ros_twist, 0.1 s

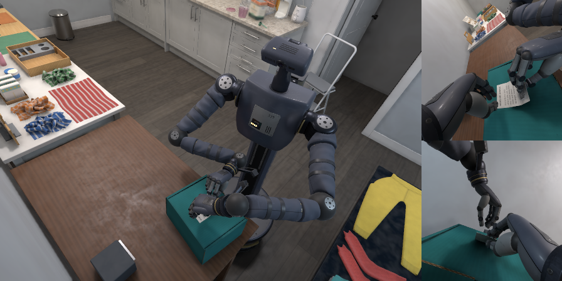R 485 -8 170, 77 11 -63, 63 -29 72, 0, tips 15 41 124, 23 51 125, 7 52 125, -11 43 56, -22 42 51. L 562 -4 191, 0 -6 -100, -4 100 -6, 8, tips 15 -37 123, 21 -59 124, 4 -60 125, -13 -62 122, -27 -64 109. Base. Camera 993 201 1057, -63 -32 -71, -55 83 11

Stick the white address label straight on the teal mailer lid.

right_twist: {linear: {x: -0.007, y: 0.005, z: -0.008}, angular: {x: 0.00, y: 0.00, z: 0.00}}
right_gripper: {position: 0.000}
right_thumb: {thumb_x: 0.000, thumb_y: 0.000, thumb_z: 0.000}
right_index: {index_x: 0.000, index_y: 0.000, index_z: 0.000}
right_middle: {middle_x: 0.000, middle_y: 0.000, middle_z: 0.000}
right_ring: {ring_x: 0.000, ring_y: 0.000, ring_z: 0.000}
right_little: {little_x: 0.000, little_y: 0.000, little_z: 0.000}
left_twist: {linear: {x: -0.014, y: -0.050, z: -0.060}, angular: {x: 0.11, y: -0.02, z: 0.02}}
left_gripper: {position: 0.013}
left_thumb: {thumb_x: 0.000, thumb_y: 0.000, thumb_z: 0.000}
left_index: {index_x: 0.000, index_y: 0.000, index_z: 0.000}
left_middle: {middle_x: 0.000, middle_y: 0.000, middle_z: 0.000}
left_ring: {ring_x: 0.000, ring_y: 0.000, ring_z: 0.000}
left_little: {little_x: 0.000, little_y: 0.000, little_z: 0.000}
cmd_vel: {linear: {x: 0.000, y: 0.000}, angular: {z: 0.00}}
